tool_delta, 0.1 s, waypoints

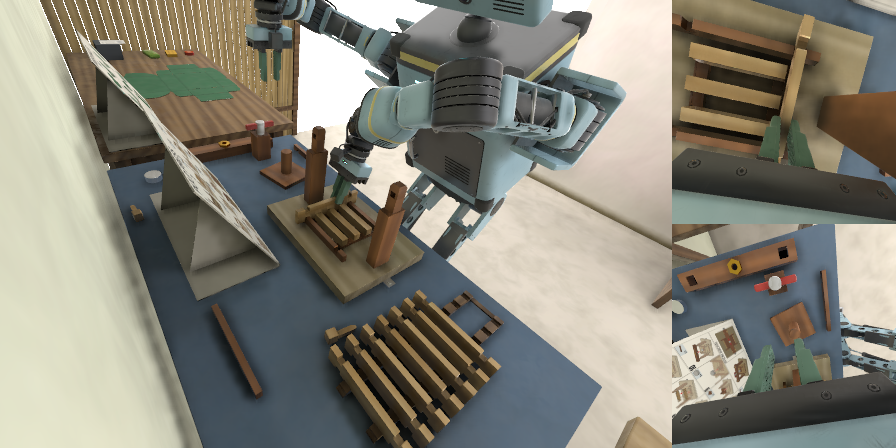R -158 269 938, -1 100 -1, 81 1 59, 28. L 58 494 690, -25 95 -18, -59 0 80, 11. Base. Camera 567, 7 65 76, 99 -11 0

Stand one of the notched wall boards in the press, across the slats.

R500500500 L498499507501501499489 B501500500
